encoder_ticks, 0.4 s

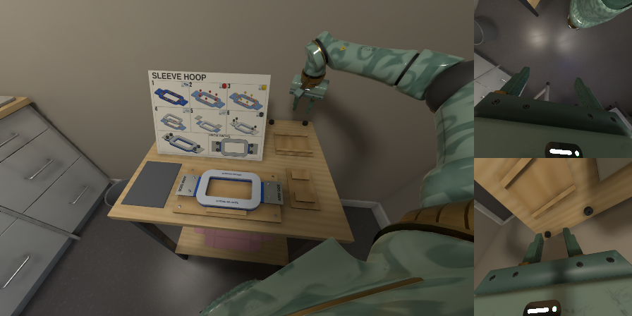R joints 112 66 -104 83 -129 99 39, 547 -503 138, 16 -20 -97, 78 62 1, 40. L joints 91 102 -72 140 138 -117 -13, 284 395 156, 0 0 -100, -100 2 0, 88. Torso joints 290. Base. Head -26 48. Camera 156 -34 473, 60 -29 -75, -43 -90 0
3320,2799,869,2993,582,3178,2488,40,3087,3207,1231,3643,3620,715,1903,88,290,0,0,2048,1755,2599

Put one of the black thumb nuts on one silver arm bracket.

3196,2773,885,2852,523,2967,2580,40,3087,3206,1231,3642,3620,715,1904,88,290,0,0,2048,1756,2599
